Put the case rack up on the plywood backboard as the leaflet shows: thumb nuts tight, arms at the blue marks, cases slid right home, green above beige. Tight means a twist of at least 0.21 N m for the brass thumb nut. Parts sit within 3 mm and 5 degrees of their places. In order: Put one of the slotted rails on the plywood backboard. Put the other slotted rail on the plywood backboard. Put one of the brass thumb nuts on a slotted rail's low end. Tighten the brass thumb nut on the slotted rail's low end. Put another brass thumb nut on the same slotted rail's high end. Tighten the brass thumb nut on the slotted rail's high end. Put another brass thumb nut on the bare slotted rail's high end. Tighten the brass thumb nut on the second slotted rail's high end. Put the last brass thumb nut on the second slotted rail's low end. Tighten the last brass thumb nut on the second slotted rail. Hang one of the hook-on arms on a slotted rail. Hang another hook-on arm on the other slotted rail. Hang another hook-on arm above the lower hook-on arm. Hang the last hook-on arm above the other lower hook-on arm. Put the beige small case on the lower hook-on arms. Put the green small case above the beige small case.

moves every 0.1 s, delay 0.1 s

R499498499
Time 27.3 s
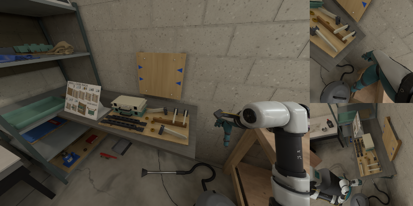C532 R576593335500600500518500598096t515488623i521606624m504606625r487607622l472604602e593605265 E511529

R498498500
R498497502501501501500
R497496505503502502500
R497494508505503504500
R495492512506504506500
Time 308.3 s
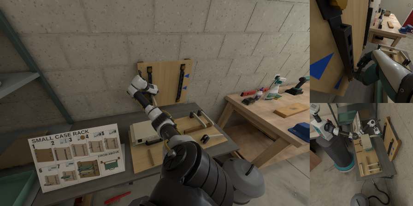C536 R491606436487586550597500526029t516525624i523569625m505569625r490542556l479541551e509596340 E440536

R502498498
hold
hold
Rt503538484i497482494m501483492
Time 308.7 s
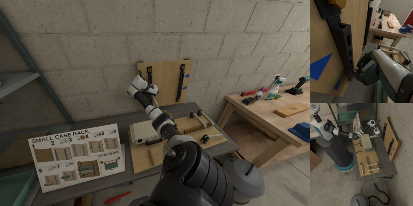C536 R492606436487586550597500526029t514524624i524568625m505567624r490542556l479541551e510596340 E440536

R499497500
R497496504501501500500t507537485m501481492
R496496506
R496496506501500500500
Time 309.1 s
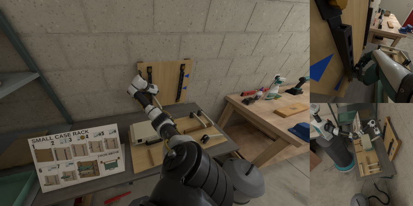C536 R491606437487586550597500525028t509526623i525568625m506569625r490542556l479541551e508595340 E440536

R497497506t511535486i497481494m499480491
R497499507
R497499506t512535486
hold
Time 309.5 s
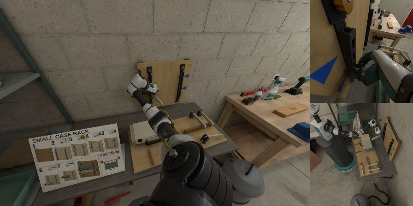C536 R491605440488585550597499524028t509526623i525568625m506569625r490542556l479541551e504593341 E440536

R498498501
hold
Rt508537485i496480493
hold
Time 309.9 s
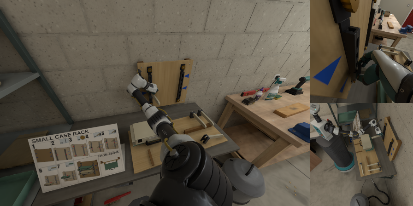C536 R490606441488585550597499524028t514525624i525569625m506568624r490542556l479541551e504593340 E440536

R499497499501501500500
R498498500501502500500
R498498500500502500500
R498498500500502501500
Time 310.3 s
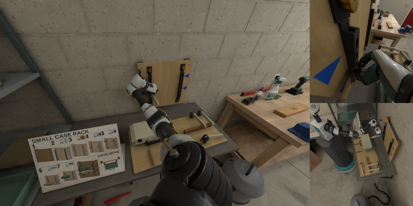C536 R490606441489585551597499523029t515525624i524569625m506568624r490542556l479541551e502593341 E440536

R499498500500503501500
R499498500500503501500
R498498500500503501500m500483493
R498498501500502500500
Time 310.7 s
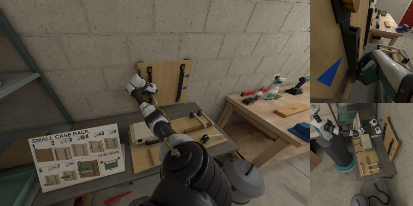C536 R490606441491586551598499519029t515525624i523569625m506568624r490542556l479541551e500591341 E440536

R499498501500502500500
R499498500500502501500
R499498501501503501500
R499498501500503500500
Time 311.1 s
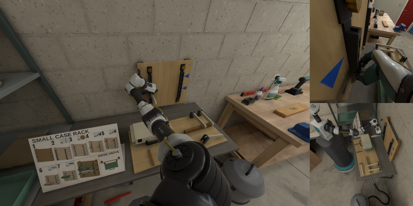C536 R490606442493586550599500515029t515525624i523569625m506568624r490542556l479541551e497589341 E440536

R498498501500503500500
R498499502
R499503501501501501500
R499507501
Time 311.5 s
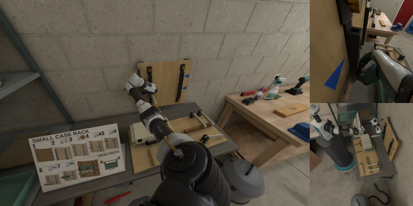C536 R490606442495587550599499511028t514525624i523569625m506568624r490542556l479541551e494586342 E440536

R499511501
R499511501
R499508501
Rt509537485i497479493m499482493
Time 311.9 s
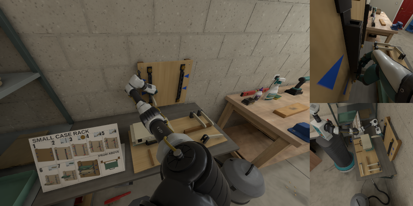C536 R490610442494586550599500511028t513525624i523569625m506568624r490542556l479541551e494587342 E440536

R500501499500500500500
R500500496
R500500495
hold
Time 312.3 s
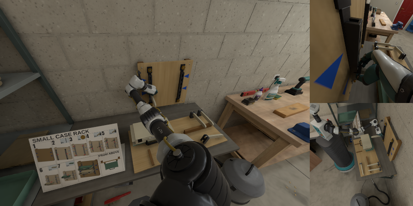C536 R490610442495586550599500511029t514525624i523569625m506568624r490542556l479541551e495588341 E440536

hold
R500499498t507530489i498483494m500486495
R500499499t502512497i499493498m500495498
Rt500499500i500501500m500501500
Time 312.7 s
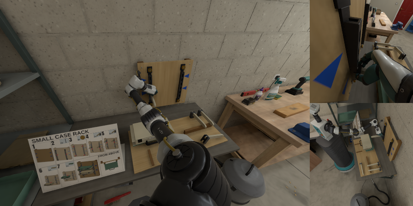C536 R490610441495586550599499511029t515525624i523569625m506568624r490542556l479541551e495589341 E440536

R500499499t500497500i500503500m500503500
Rt500495500i500504500m500505500
R500497498t501489500i500510500m500512501r500498503l500498502
R501489491t501491500i500508500m500513501r500498506l500498505
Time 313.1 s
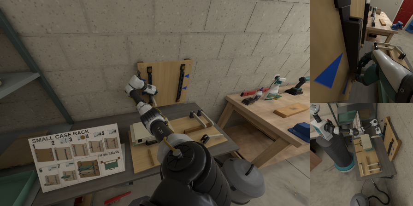C536 R490610441495586550599500511035t514522624i523572625m506571624r490542556l479541551e495588341 E440536

R503479482501500500500t500496500i500504500m500507501r500498506l501498505
R505471475502496498500m500499500r500500503l500500503
R506470471503493495500t500501500i501498500r500500502l500500502
R505477474504491494500r500500502l500500502
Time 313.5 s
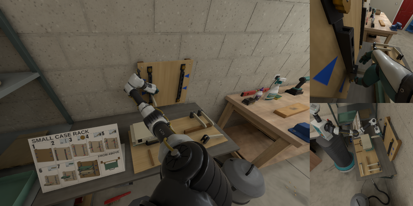C536 R490604436494586551599499512051t515514624i523579625m506581625r490540562l479539556e501593340 E440536

R502487482504491494500l501499502
R501494490502494496500r500500502l500500502
Rr500500502l500500502
hold
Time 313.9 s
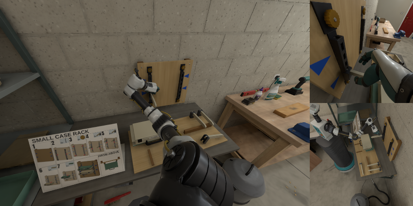C536 R491598429495583555597491523049t515515624i524578625m506579625r490540564l479539558e510598339 E440536

hold
hold
R500498498
B499497496
